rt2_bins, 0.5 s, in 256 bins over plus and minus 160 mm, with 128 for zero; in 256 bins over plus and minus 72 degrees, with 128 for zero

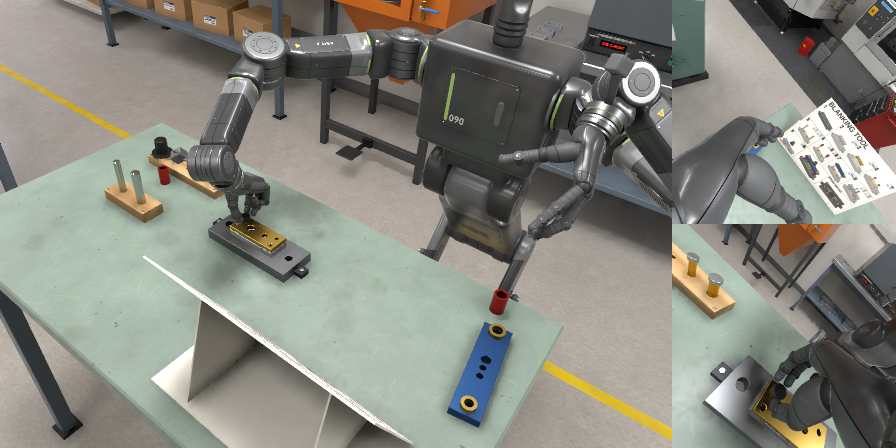R 444 -335 70, 0 0 -100, -99 -16 0, 23, tips 15 28 124, 24 66 126, 6 66 125, -10 40 66, -22 39 59. L 406 215 370, 57 -68 -47, -55 -73 40, 96, tips 15 12 123, 21 -106 124, 4 -106 125, -13 -107 122, -28 -104 102. Base. Camera 1087 369 816, -63 -45 -63, -61 79 5

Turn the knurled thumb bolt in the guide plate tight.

0 129 128 128 128 128 125 221 128 131 128 128 122 128 128 124 128 128 128 128 128 128 128 128 128 128 128 128 128 0 128 128 128 128 128 128 128 128 128 128 128 128 128 128 128 128 128 128
